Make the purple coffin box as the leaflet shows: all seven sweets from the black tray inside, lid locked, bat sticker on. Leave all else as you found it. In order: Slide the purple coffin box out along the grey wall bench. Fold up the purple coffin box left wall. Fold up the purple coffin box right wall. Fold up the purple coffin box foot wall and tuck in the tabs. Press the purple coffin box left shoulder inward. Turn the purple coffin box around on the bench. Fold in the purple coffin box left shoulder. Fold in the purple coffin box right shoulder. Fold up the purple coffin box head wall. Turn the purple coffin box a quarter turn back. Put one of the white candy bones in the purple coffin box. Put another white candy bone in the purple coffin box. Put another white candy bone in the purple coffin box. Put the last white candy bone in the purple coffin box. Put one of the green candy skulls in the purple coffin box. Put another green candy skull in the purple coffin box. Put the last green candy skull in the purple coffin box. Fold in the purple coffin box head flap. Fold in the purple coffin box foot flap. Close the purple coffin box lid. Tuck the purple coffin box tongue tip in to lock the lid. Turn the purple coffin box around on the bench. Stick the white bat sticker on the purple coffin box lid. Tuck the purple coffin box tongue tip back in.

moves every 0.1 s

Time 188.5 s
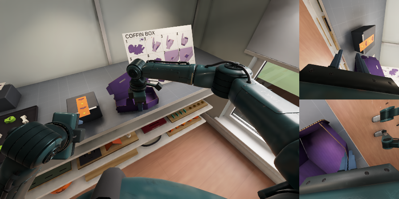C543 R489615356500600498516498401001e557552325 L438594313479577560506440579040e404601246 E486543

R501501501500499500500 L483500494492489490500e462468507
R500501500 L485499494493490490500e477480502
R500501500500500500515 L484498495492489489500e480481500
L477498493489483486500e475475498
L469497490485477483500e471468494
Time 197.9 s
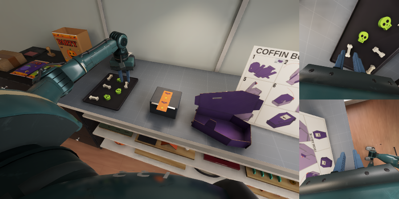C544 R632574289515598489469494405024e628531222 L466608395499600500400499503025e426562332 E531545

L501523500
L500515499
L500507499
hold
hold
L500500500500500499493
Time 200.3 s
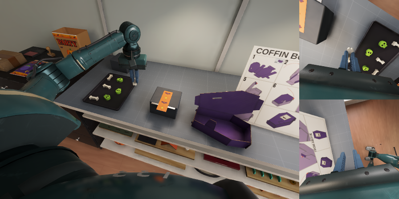C544 R632574289515598488469494405024e628531222 L484592373500600501401500512008e424558333 E531545

L546486455499506500500e518484511
L550493457499506500500e526489512
L552497459499506500500e533492512
L552499460499506500500e538493511
L553501461499506500500e544490510
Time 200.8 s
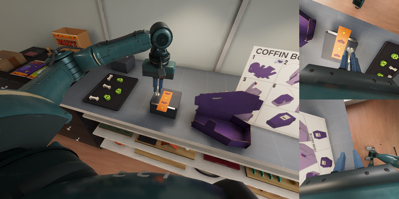C544 R632575289515598488469494405024e628532222 L511588351499600500403499522008e439552339 E531545

L555505465500506499500
L556508470500506499500
L558512474499506499500
L557517479500506500500
L552525482500504500500
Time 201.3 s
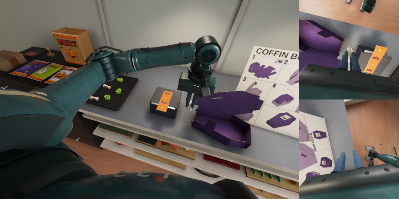C544 R632574289515598488469494405024e628531222 L541593336499600500406499533008e468552339 E531545

L544530485500502499500
L525521492e522507492
L509508498e506500498
hold
L499500501
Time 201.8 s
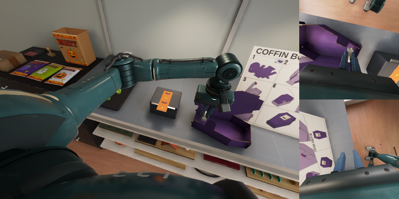C544 R632574289515598489469494405024e628532222 L553602332500600500406500535008e479555336 E531545

hold
hold
L498507503500499500500
L497516504500498500500
L497526503500498500500
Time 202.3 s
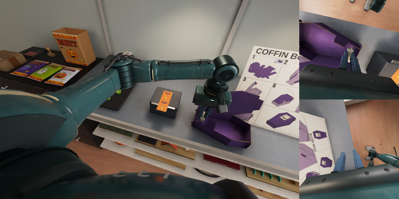C544 R632574289515598489469494405024e628532222 L552605333500600500406500533008e478557336 E531545

L499530501
L500525500
L501515500500500500510
hold
L500502500
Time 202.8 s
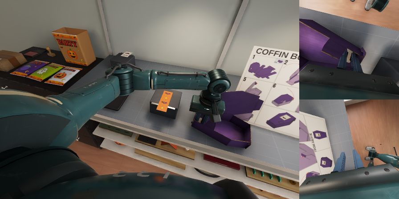C544 R632574289515598489469494405024e628532222 L552615333500600500405500532018e478562335 E531545

L500500500
hold
hold
L500473500500500500508
L498446502
L489439508e492469510
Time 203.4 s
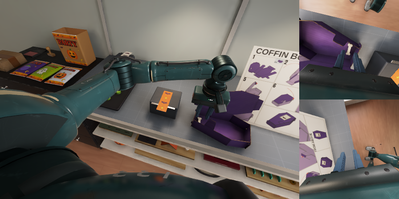C544 R632574289515598489469494405024e628532222 L551601333500600500405500532026e478557336 E531545

L477449516500499500500
L463468528
L452487535500499501500
L446499539500498501500
L446501539
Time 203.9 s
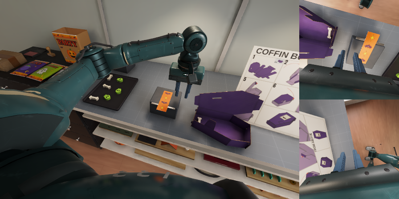C544 R632574289515598489469494405024e628531222 L528589350500600500405500530026e459550341 E531545

L446501538
L447500539500499501500e456493497
L446500539
L447500539500498500500
L446500539
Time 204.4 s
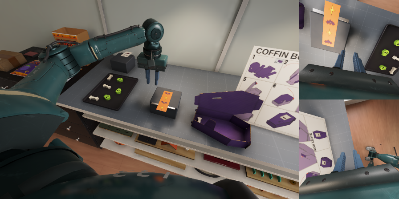C544 R632574289515598489469494405024e628532222 L502589368500600500404501528026e435548339 E531545

L446500539501499501500
L447500539501499501500
L447500539500498501500
L446500540
L446500540501499501500e490493496
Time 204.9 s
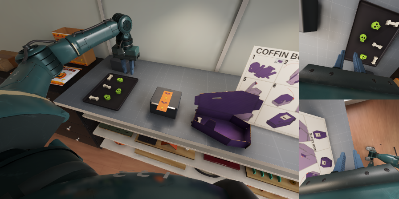C544 R632574289515598489469494405024e628531222 L470589391500600499403500526026e423546335 E531545

L447500539501499500500e495491499
L447500539
L449503538501499501500
L452507537501499501500
L464526527
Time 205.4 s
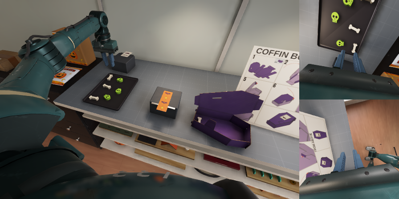C544 R632574289515598489469494405024e628531222 L443592410501600499403501524026e426543336 E531545

L480546516
L492539508
L499517503
hold
hold
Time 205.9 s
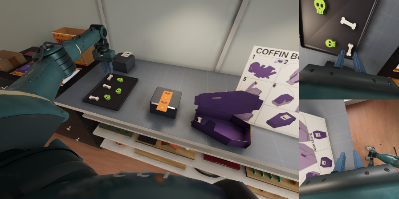C544 R632574289515598489469494405024e628531222 L439604412500600500403500524026e431548338 E531545

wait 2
L500500500
L499504500500499500500
L499515501500497500500
L499523501500497500500
L499523501500498500500
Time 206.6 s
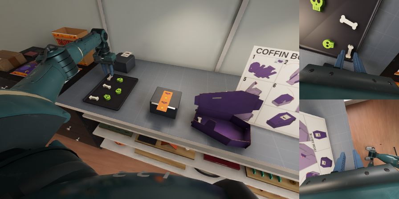C544 R632574289515598489469494405024e628531222 L439610412500600500402500521026e433550338 E531545

L500517500
L500509500
hold
hold
L501499500500500500493
